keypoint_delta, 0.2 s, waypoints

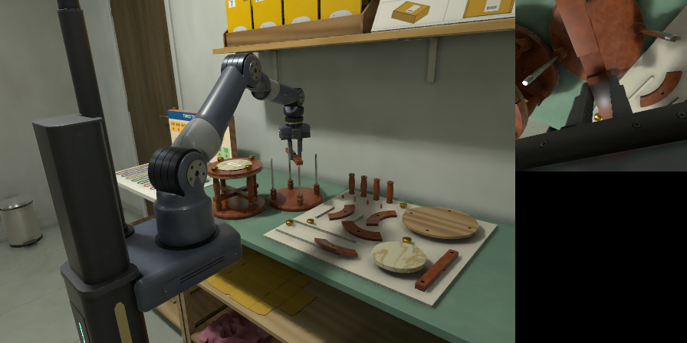R 119 384 1356, 0 100 0, 99 0 12, 23. Base. Camera 583, -2 31 95, 100 7 0

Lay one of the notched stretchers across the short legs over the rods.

R501505500522500503477500498 B500500500
